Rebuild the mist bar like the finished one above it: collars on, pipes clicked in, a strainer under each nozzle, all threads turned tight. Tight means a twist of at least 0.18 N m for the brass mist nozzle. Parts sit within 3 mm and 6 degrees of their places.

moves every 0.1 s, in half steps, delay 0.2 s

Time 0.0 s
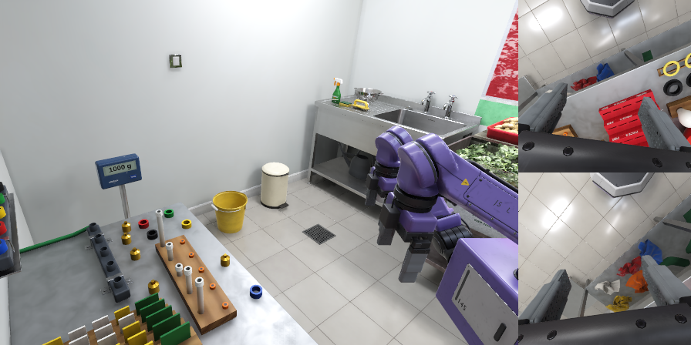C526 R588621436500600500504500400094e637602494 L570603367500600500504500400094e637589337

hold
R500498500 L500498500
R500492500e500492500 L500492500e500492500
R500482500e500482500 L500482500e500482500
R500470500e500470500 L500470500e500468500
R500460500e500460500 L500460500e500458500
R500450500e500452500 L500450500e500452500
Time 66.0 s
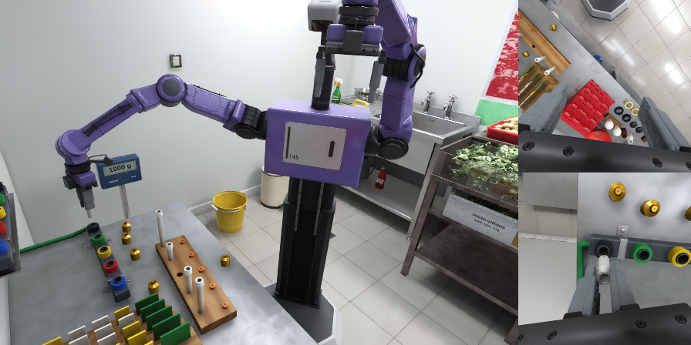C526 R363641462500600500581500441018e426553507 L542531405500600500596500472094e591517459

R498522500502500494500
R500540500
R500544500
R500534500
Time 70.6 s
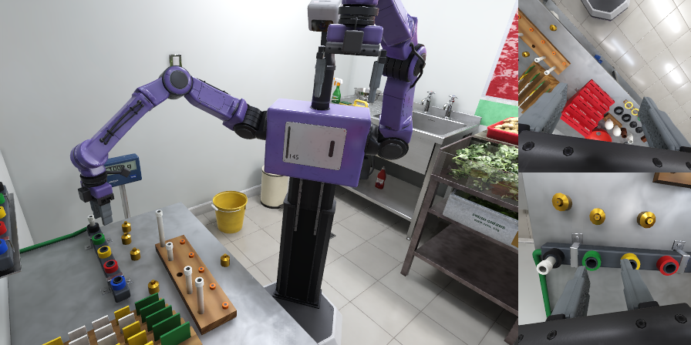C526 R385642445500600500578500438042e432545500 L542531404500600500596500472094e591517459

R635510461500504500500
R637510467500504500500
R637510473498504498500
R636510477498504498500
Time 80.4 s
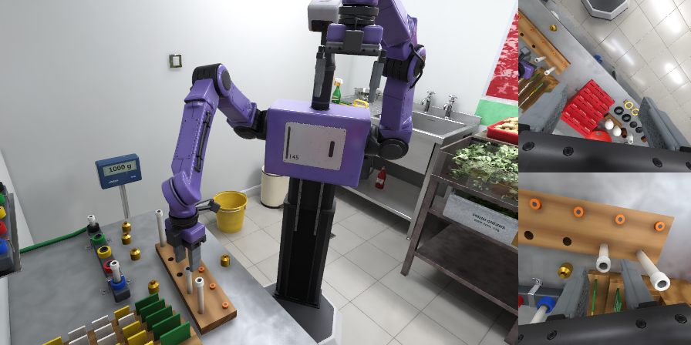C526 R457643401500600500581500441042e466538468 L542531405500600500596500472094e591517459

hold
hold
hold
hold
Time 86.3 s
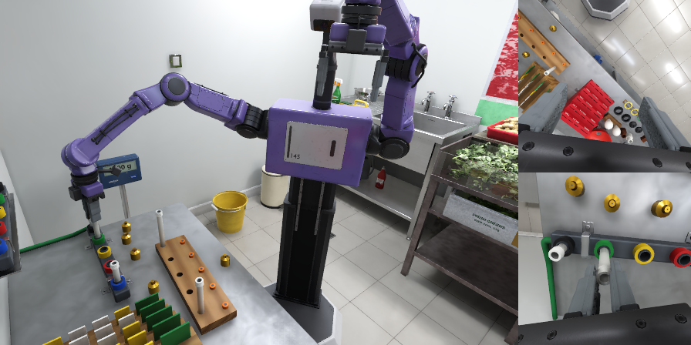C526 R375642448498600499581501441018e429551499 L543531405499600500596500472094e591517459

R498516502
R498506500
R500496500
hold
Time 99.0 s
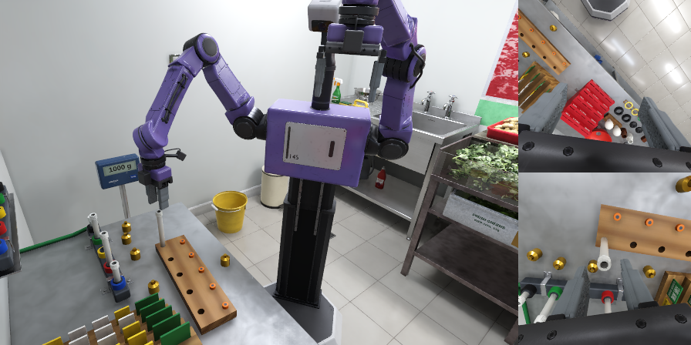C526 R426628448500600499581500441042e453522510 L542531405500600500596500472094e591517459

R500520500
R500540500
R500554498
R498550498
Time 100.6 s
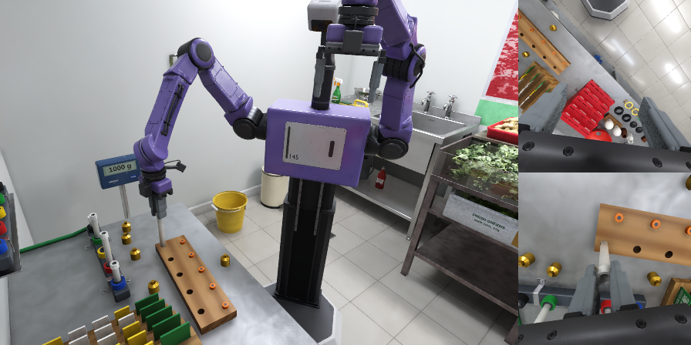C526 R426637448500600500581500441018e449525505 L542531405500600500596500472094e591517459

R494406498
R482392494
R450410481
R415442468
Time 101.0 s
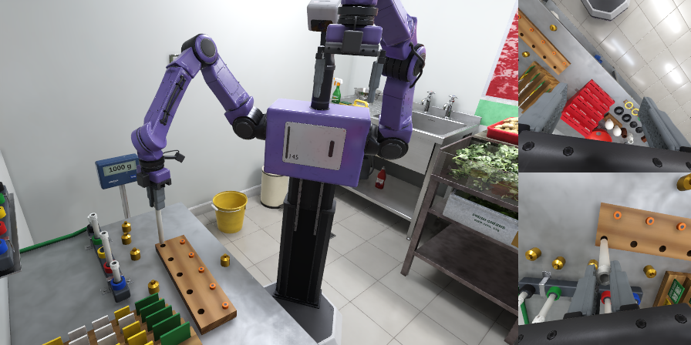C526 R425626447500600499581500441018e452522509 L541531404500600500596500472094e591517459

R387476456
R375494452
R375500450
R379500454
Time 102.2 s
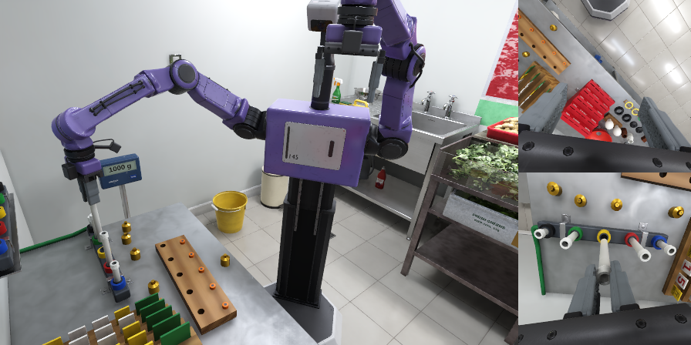C526 R386616432500600500581500441018e439539494 L541531405500600500596500472094e591517459

hold
R500524500
R500542502
R502548502
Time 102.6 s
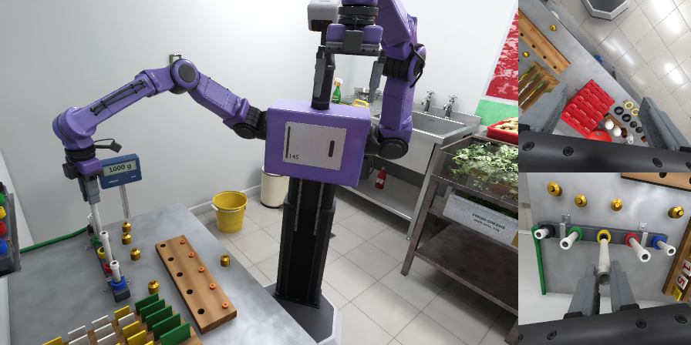C526 R386616432500600500581500441018e439539494 L541531405500600500596500472094e591517459

R500534502
R500524502
R500518500
R502520500
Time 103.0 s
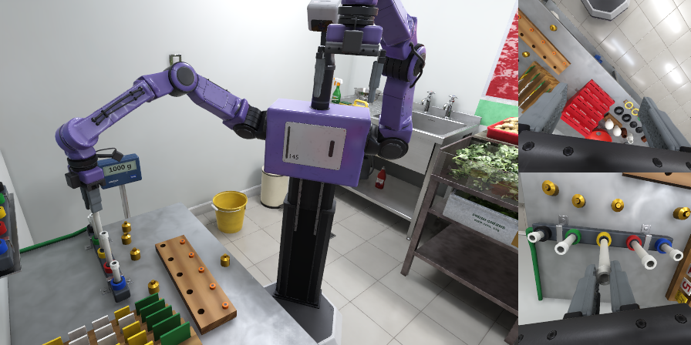C526 R386623433500600500581500441018e438541493 L541531405500600500596500472094e591517459

R502520500
R500516500
hold
R500502500
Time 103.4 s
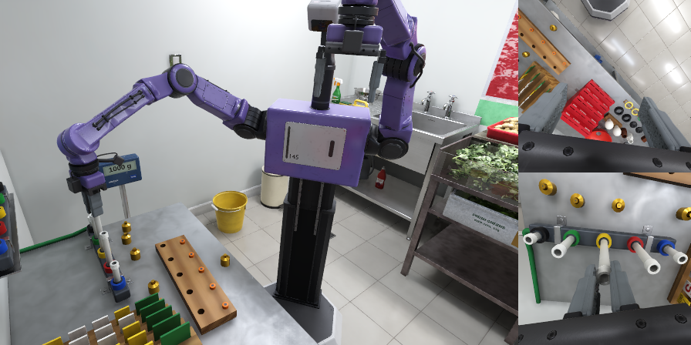C526 R386627433500600500581500441018e437542493 L542531405500600500596500472094e591517459

hold
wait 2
R500510500
R500520500
R500528500
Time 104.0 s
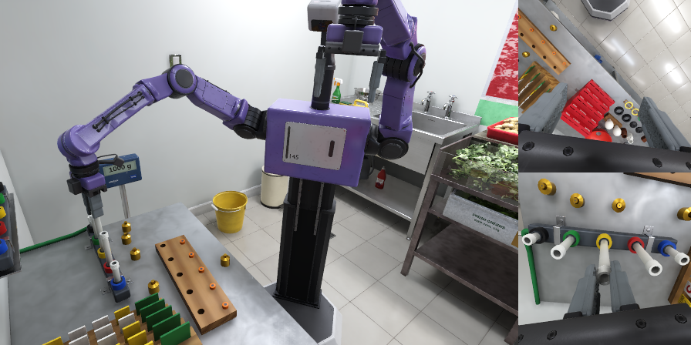C526 R386627433500600500581500441018e437543492 L542531405500600500596500472094e591517459

R500528500
R502532500
R500540500
hold
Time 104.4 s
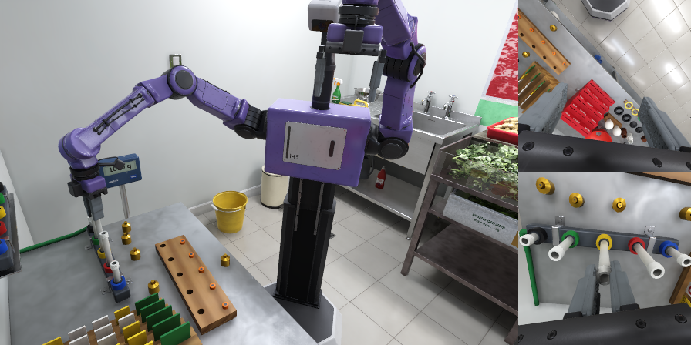C526 R386629433499600500581500441018e437544492 L542531405500600500596500472094e591517459

hold
R500526500
R500514500502502496500
R500504500
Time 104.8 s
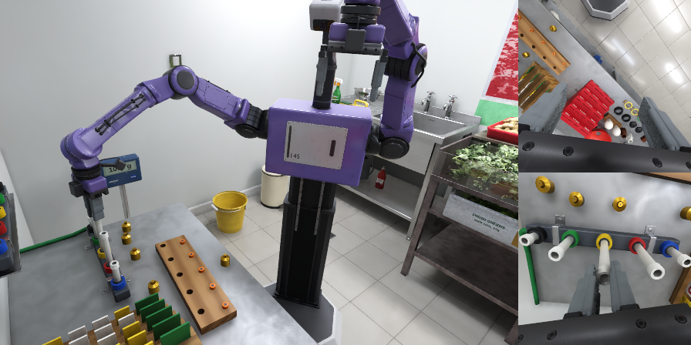C526 R386630433498600499581501441018e437544491 L543531406500600500596500472094e591517459

R500496500
R500494500
R502494500
hold
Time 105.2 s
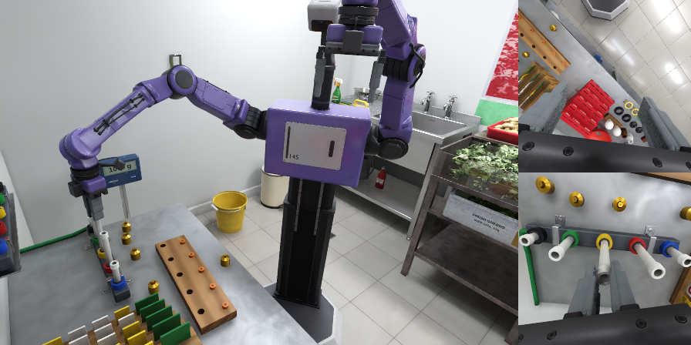C526 R386630433499600499581500441018e437543492 L541531405500600500596500472094e591517459

hold
hold
R502494500502502500518
hold
hold
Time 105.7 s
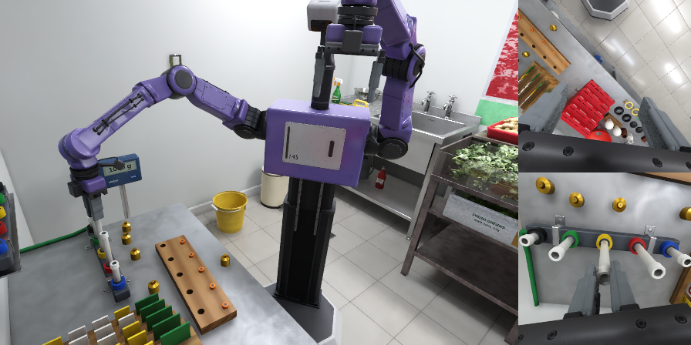C526 R386630433500600499581500441018e437543492 L541531405500600500596500472094e591517459

hold
R502486502
R506458502
R526440507
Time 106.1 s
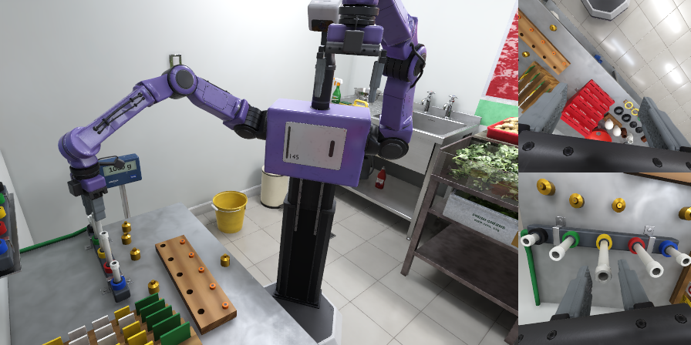C526 R386629433500600500580500441036e437543492 L542531405500600500596500472094e591517459

R558444519e525444544
R587476530e531440551
R601518536
R603554538
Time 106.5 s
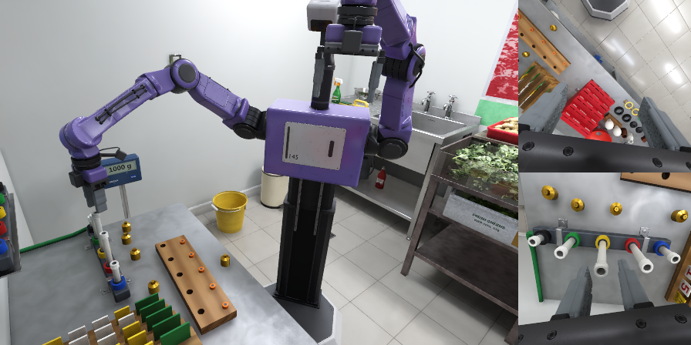C526 R390621434500600500580500441036e440537495 L541531404500600500596500472094e591517459

R601572536
R599578534
R599578534
R599578536
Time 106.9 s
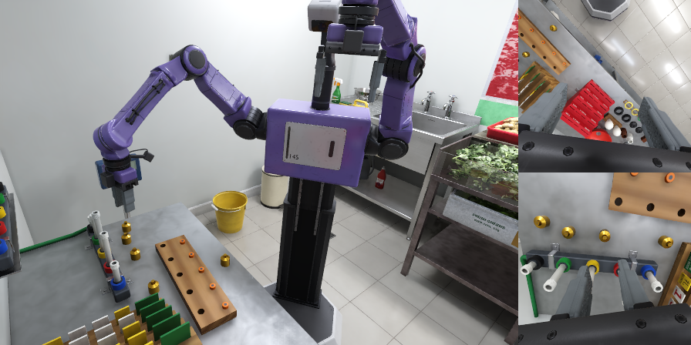C526 R407627440499600500580501441036e445529501 L542531405500600500596500472094e591517459

R599578536
R597580534
R595582532
R583582528
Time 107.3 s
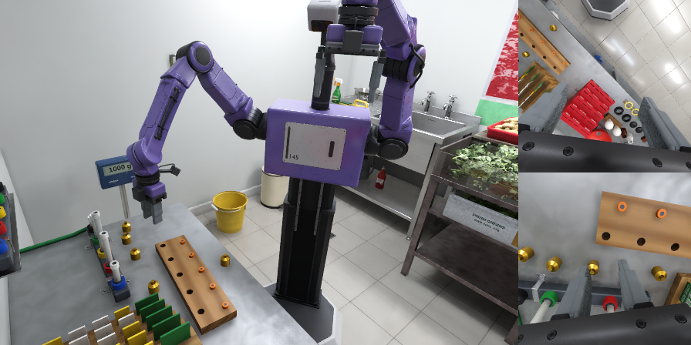C526 R424641446499600500580501441036e450526500 L542531405500600500596500472094e591517459

R564576523
R542560515
R520534508
hold
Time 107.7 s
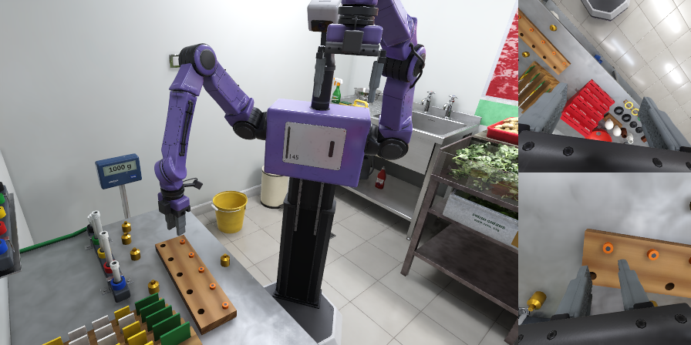C526 R438655451500600500580501441036e453527491 L542531405500600500596500472094e591517459

hold
hold
hold
R500516500
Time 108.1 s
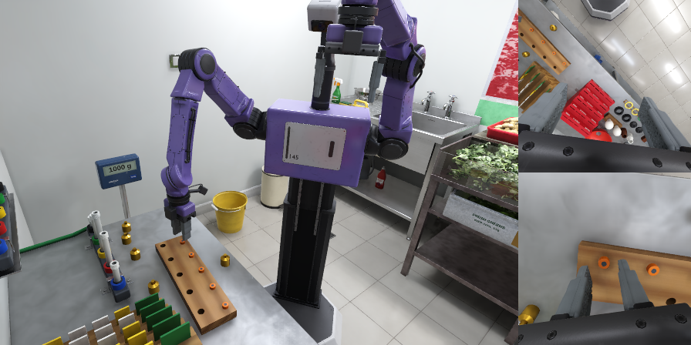C526 R441659452500600500580500441036e454529488 L541531405500600500596500472094e591517459

R500534500500498500500
R500542500
R500538500
R500524500
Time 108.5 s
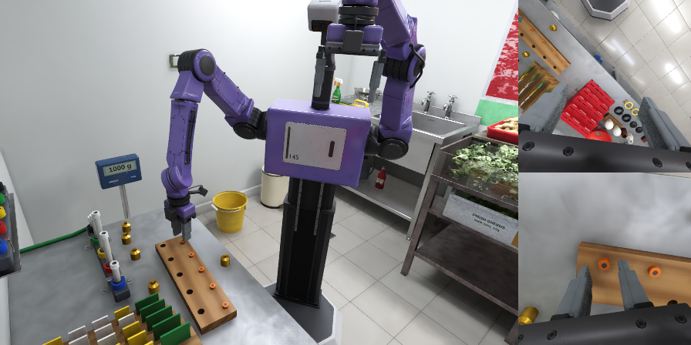C526 R441661452500600500581500441036e453531486 L542531405500600500596500472094e591517459

hold
hold
hold
hold
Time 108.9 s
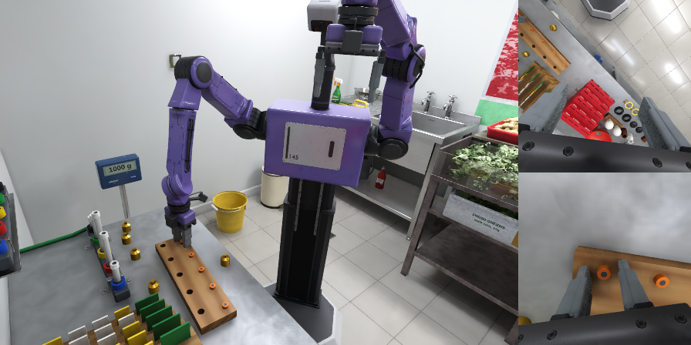C526 R441667452500600500581500441036e452534483 L541531405500600500596500472094e591517459

R500500500500500500477
hold
hold
hold
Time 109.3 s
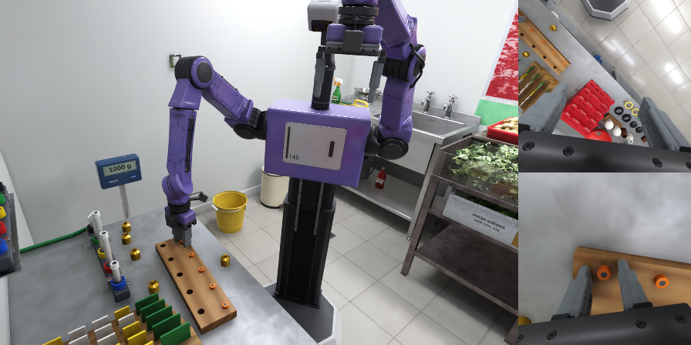C526 R441666452500600500581500441021e452534483 L542531405500600500596500472094e591517459

R500494500
R498472500
R494444500e501466548
R474420503e495458572
R448414507e486462584
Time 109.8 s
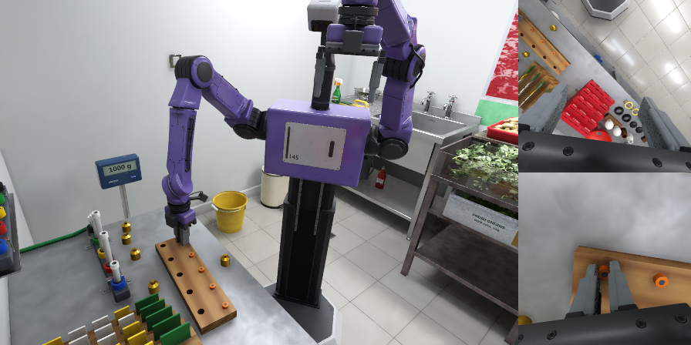C526 R441665452500600500581500441016e452533484 L541531405500600500596500472094e591517459

R416432514e474482577
R392454516
R378474516
R374480517
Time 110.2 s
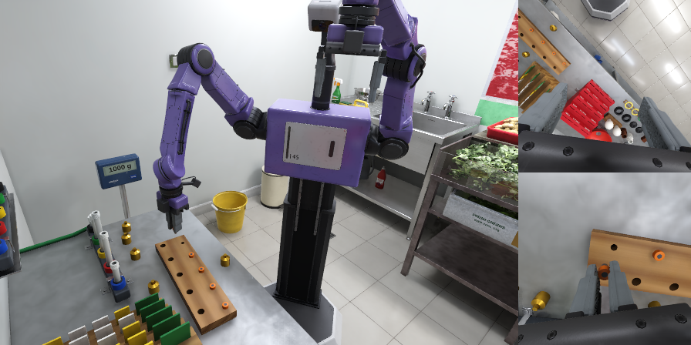C526 R434652453500600500581500441016e450527497 L542531405500600500596500472094e591517459

R374482517
R376482518
R378482516e455540529
R376482516
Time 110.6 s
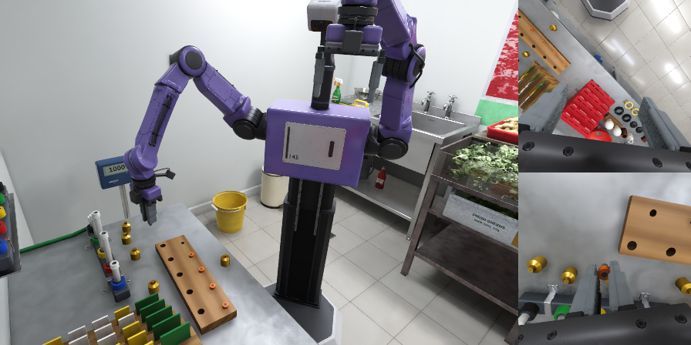C526 R412647456500600500581500441016e442531505 L541531404500600500596500472094e591517459

R376482516
R376482516
R376482516
R380482516
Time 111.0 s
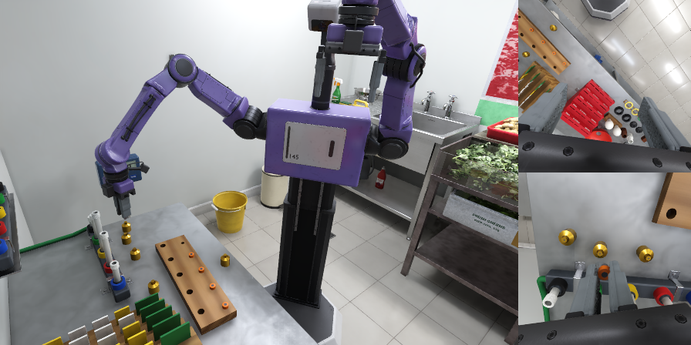C526 R391644459501600500581500441016e434538509 L542531405500600500596500472094e591517459

R392484514
R412486512
R444492507
hold
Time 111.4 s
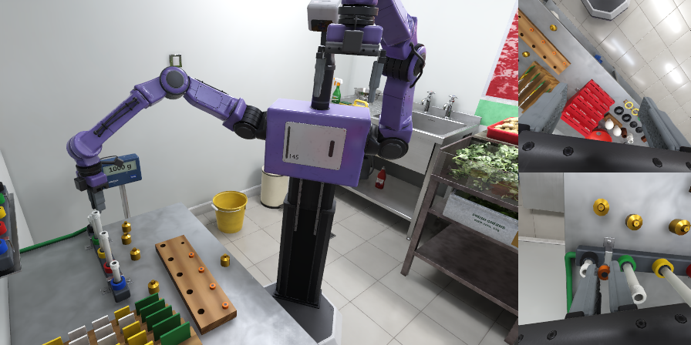C526 R370641461501600500581500441016e428548508 L542531405500600500596500472094e591517459

hold
hold
hold
hold
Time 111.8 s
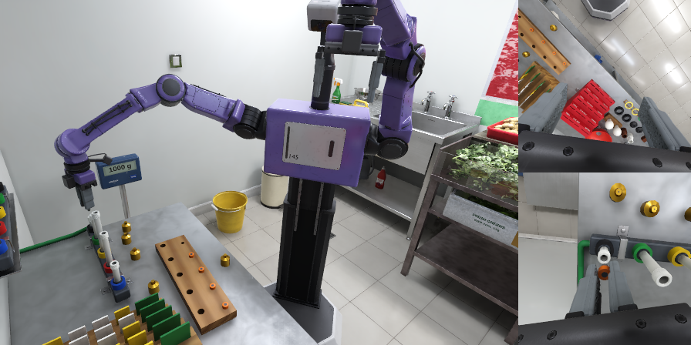C526 R363640462500600500581500441016e426553507 L541531405500600500596500472094e591517459

R498516500
R498532500
R500538502
R500532500
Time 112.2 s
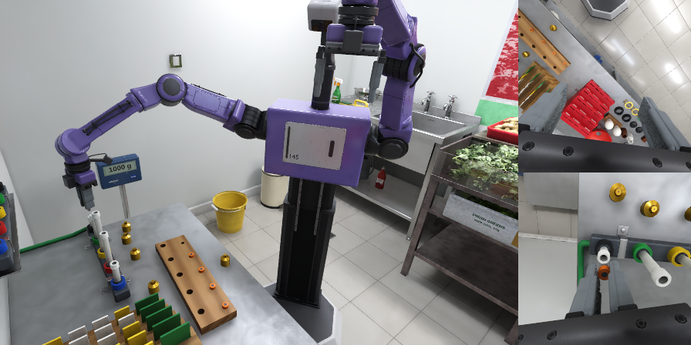C526 R363641462500600500581500441016e426553507 L541531405500600500596500472094e591517459

R500524500
R500522500
R502522500
R502522500
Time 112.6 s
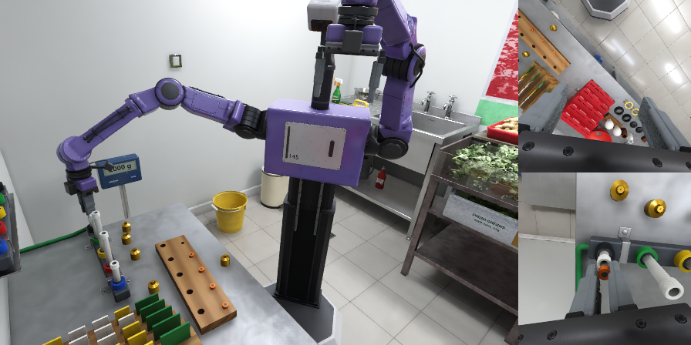C526 R363647462500600500581500441016e425556506 L541531405500600500596500472094e591517459

R500516500
R500508500
hold
hold
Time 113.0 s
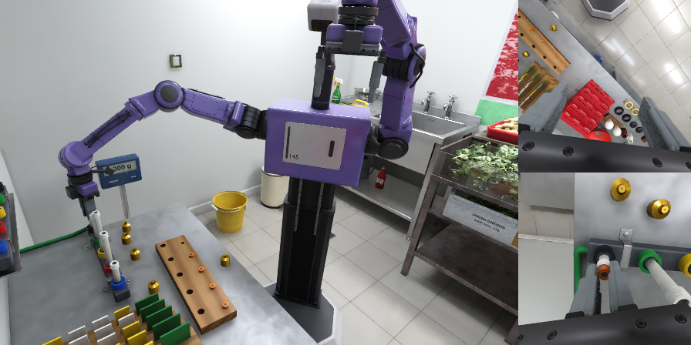C526 R363650462500600500581500441016e425558505 L542531405500600500596500472094e591517459

hold
R500502500500500500520
hold
hold
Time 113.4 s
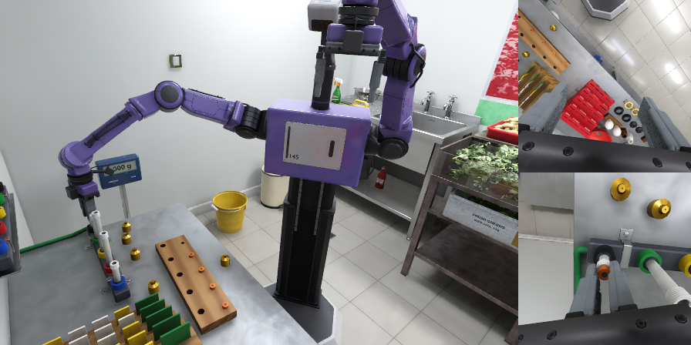C526 R363650462500600500581500441021e425558505 L542531405500600500596500472094e591517459

hold
R504484500e500494512
R510458500e506476520
R534440499e517448528
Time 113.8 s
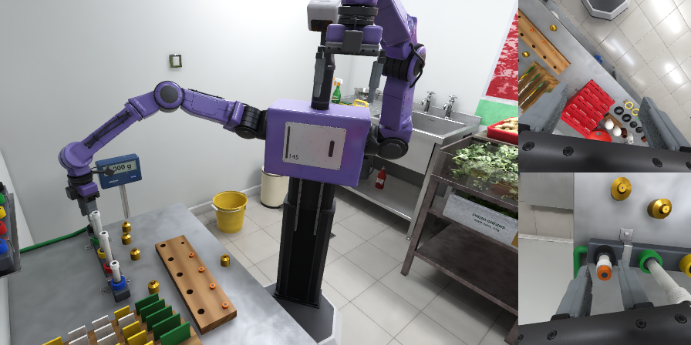C526 R363651462500600500581500441036e425558505 L541531405500600500596500472094e591517459

R566440499
R598460498
R618488498
R626512497500502498500
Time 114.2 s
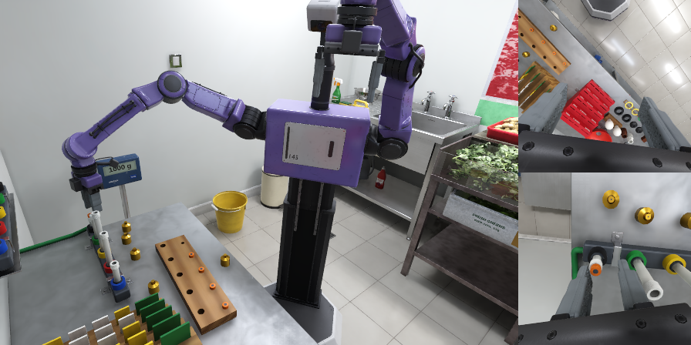C526 R370642462499600500581500441036e427551509 L541531405500600500596500472094e591517459

R626526493
R626530487
R624530480e534462477
R623530472e533470469
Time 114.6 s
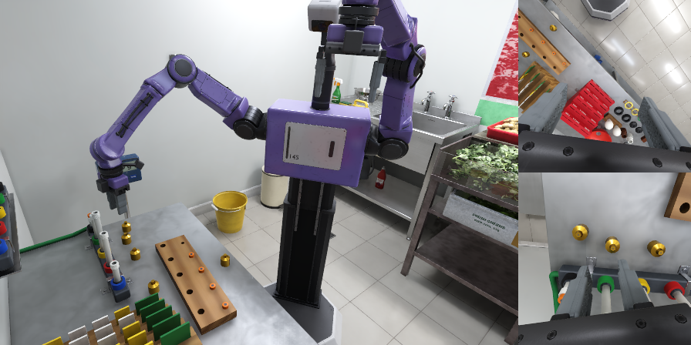C526 R391643461500600500580500441036e434538511 L542531405500600500596500472094e591517459

R621530464e531478457
R619530458e535482447
R615530454e537486439
R613530450e539492433
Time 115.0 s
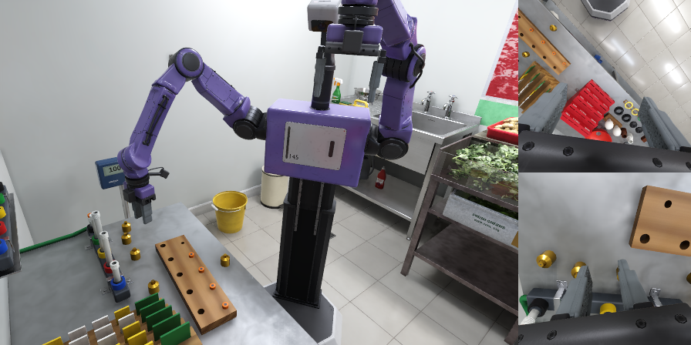C526 R412649456500600500580500440036e441532506 L542531405500600500596500472094e591517459

R613530446e543496429
R613528442e545500427
R611528440
R601526444
